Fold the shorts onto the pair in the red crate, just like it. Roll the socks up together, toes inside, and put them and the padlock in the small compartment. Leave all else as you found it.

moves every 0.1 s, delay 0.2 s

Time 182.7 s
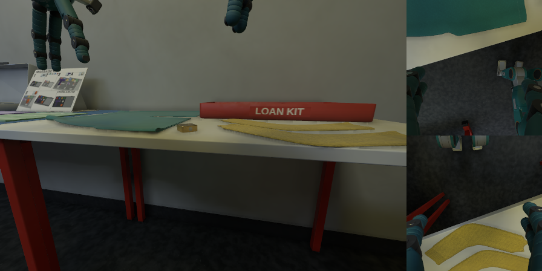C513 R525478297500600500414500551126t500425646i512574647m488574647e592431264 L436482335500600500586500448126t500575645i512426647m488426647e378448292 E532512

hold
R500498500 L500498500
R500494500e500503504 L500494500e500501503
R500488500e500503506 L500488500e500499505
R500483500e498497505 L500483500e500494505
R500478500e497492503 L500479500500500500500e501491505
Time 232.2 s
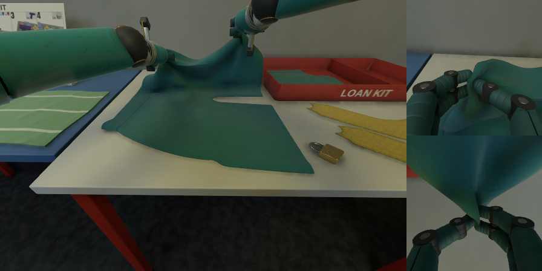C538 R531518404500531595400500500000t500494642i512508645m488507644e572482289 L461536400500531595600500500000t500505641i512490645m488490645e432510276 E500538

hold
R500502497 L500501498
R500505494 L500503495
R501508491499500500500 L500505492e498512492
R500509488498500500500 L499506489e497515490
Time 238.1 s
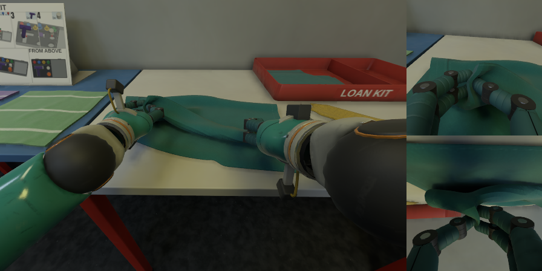C538 R530551319500547588400500500000t500494642i512508645m488507644e602502270 L463553344500521598600500500000t500505641i512490645m488490645e422547224 E500538

R500508488504500500500 L500505492
R500509488504500500500 L499505491501499500500e506504486
R501509488504500500500 L499504491e509505484
R501508489504500500500 L499504491e508504486
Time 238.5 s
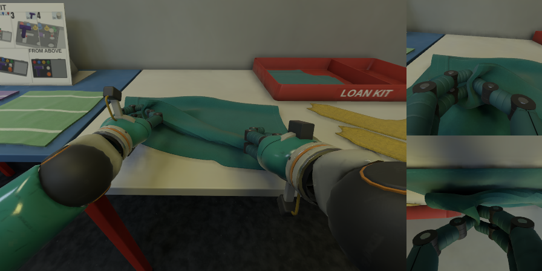C538 R530554315500543590400500500000t500494642i512508645m488507644e601506268 L462555341500520598600500500000t500505641i512490645m488490645e422548220 E500538

R501507492 L499503494e505503490
R500504495501500500500 L500502496501500500500e502501493
R500502497501500500500 L500501498e500500497
Le500500499
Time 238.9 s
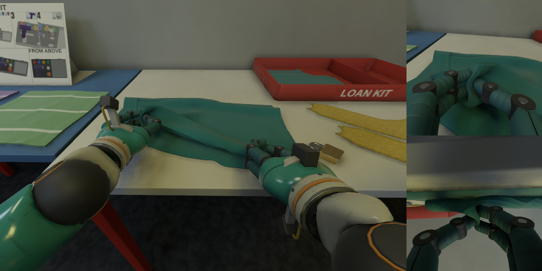C538 R530557310500538592400500500000t500494642i512508645m488507644e601511266 L462556337500520598600500500000t500505641i512490645m488490645e426550215 E500538

hold
hold
L500500500
hold
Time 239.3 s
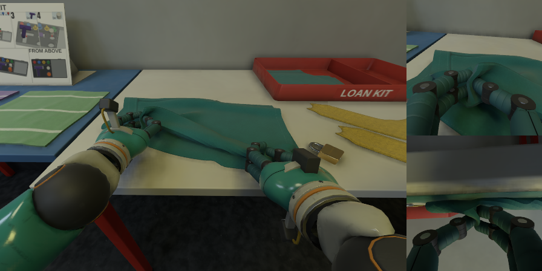C538 R530558309500537593400500500000t500494642i512508645m488507644e601511265 L462557336500519598600500500000t500505641i512490645m488490645e426550214 E500538

Ri500479489 Lm500521489
Rt500516491i500485493m500486493 Lt500485492i500516493m500515493
Rt500501499i500498498m500499499 Lt500499500i500504499m500503499
Rt500490504i500507502m500508502 Lt500510503i500495501m500495501
Rt500488504i500508502m500509502 Lt500512504i500494501m500494501
Rt500488504i500508502m500509502 Lt500512503i500493501m500494501
Rt500495501i500503501m500504501 Lt500505502i500497501m500497501
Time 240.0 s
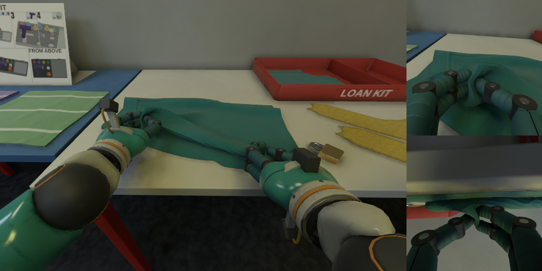C538 R530558310500537593400500500005t500489644i512511645m488511645e601511266 L462557337500519598600500500005t500511643i512488646m488488646e426550214 E500538

Rt500499500
Rt500499499i500502500m500502500 Lt500501500i500498500m500497500
hold
Lm500498500
Rt500499500 Lt500501500
Rt500497500i500503500m500503500 Lt500503500i500497500m500497500
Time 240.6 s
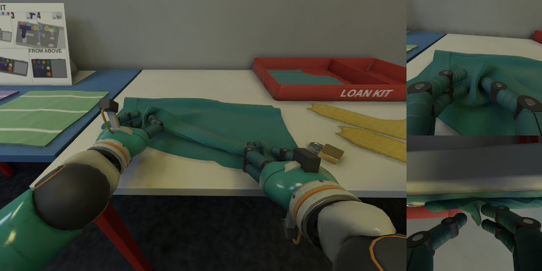C538 R531558309500538593400500500019t500481645i512517647m488518646e601511266 L462557336500519598600500500019t500519646i512482647m488482646e426550214 E500538

hold
hold
hold
Rt500497500i500503500m500503500 Lt500503500i500497500m500497500
Ri500503500m500503500 Lt500503500
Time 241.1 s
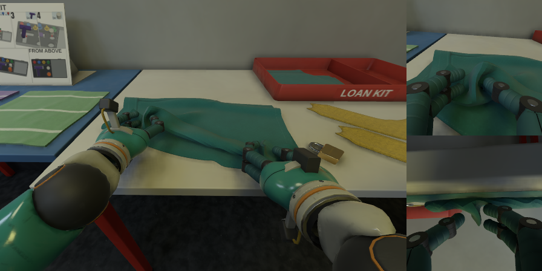C538 R531558310500538593400500500026t500478645i512521647m488521646e601511266 L462557336500519598600500500026t500522646i512479647m488479646e426550214 E500538

hold
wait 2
R501500499 L498500499
R502500498t500497500i500503500m500503500 L496500498t500503500i500497500m500497500
R503500496 L495500496
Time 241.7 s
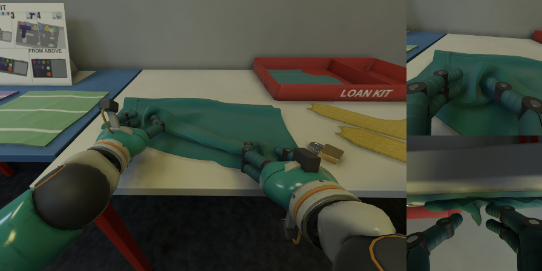C538 R530558309500538593400500500031t500475645i512523647m488524647e601511266 L462557336500519598600500500031t500525646i512477647m488477646e426550214 E500538

R502500495t500496500i500504500m500504500 L496500494t500504500i500496500m500496500
R502500494t500496500i500504500m500504500 L497500492t500504500i500496500m500495500
R502500492t500496500i500504500m500504500 L497499490t500504500i500496500
R501499491t500495500i500506500m500505500 L497499489t500505500i500495500m500494500
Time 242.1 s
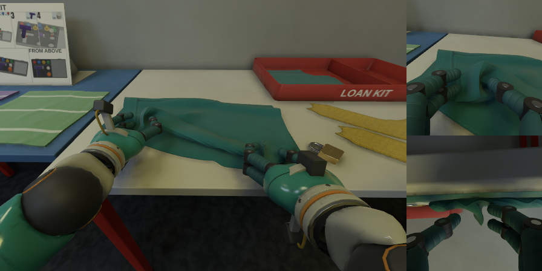C538 R531558308500538593400500500037t500472645i512526647m488526647e602511265 L460557335500519598600500500036t500527646i512474647m488474646e424550212 E500538

R501499492i500504500e499501500 L497499489m500496500
R501499493t500495500i500506500m500506500e499500501 L498499489t500506500i500494500m500494500
R501499493 L498499490499500500500t500504500
R501498493499500500500m500503500 L497498491498500500500
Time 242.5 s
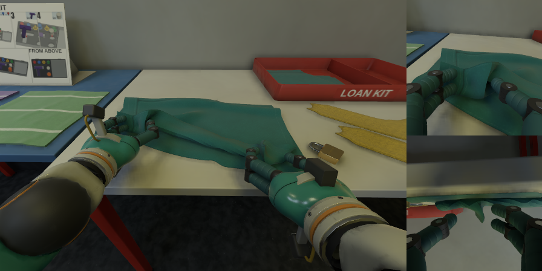C538 R532557304500538593400500500048t500467645i512532647m488531647e602512264 L459556330500519598600500500047t500533646i512469647m488468646e423550207 E500538

R502498493t500498500m500502500 L496498492497500500500t500502500
R502498494498500500500 L497497492496500500500t500501500
R502498494 L497496492496500500500
R501497494499501500500 L496496493496500500500
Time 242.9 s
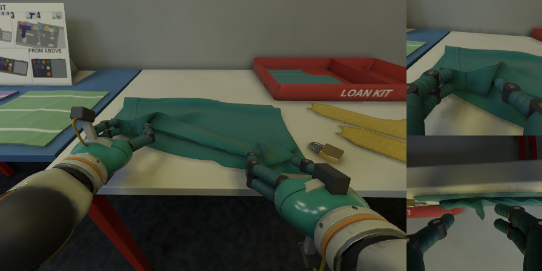C538 R533557301500538592400500500055t500464645i512536647m488535647e603512263 L458556326500522598600500500055t500537646i512464647m488465646e421549204 E500538

R501496493498501500500i500501500 L496495493496500500500t500501500i500499500m500499500
R501495494498500500500 L497494493496500500500
R502495495 L497494493496500500500
R502496495499500500500 L497493493496500500500e489496502
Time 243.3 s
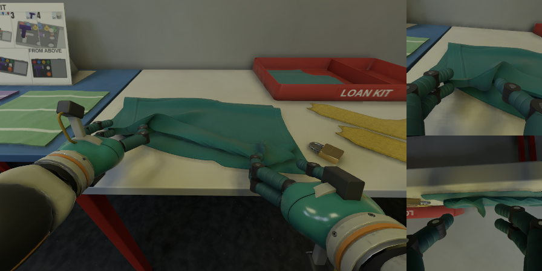C538 R533555299500541591400500500056t500463645i512536647m488536647e604512263 L457554322500528596600500500056t500537646i512464647m488464646e417548204 E500538

R501495494498500500500t500499500m500501500 L496493493496500500500i500499500m500499500
R500494495498500500500 L496492494497500500500
R501494495498500500500t500499500i500501500 L496492494496500500500t500501500i500499500m500499500
R502493495498500500500m500501500 L497491495496500500500
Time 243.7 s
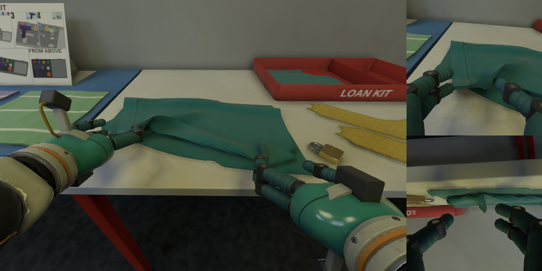C538 R534553296500543590400500500057t500463645i512536647m488536647e605511262 L455551319500533594600500500057t500538646i512464647m488464646e413547205 E500538

R501493496 L497491495496500500500
R501493497499500500500 L496491495497500500500
R501494497499500500500 L496492496497500501500
R501495497499500500500 L497494498
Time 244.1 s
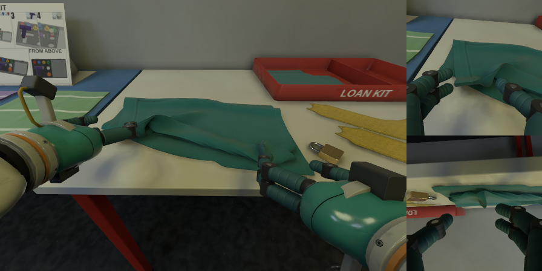C538 R535551294500545589400500500058t500462645i512537647m488537647e605511263 L454548317500539592600500500058t500538646i512463647m488463646e410546206 E500538

R500497498 L499495499498501500500
L499497499
hold
R500500500
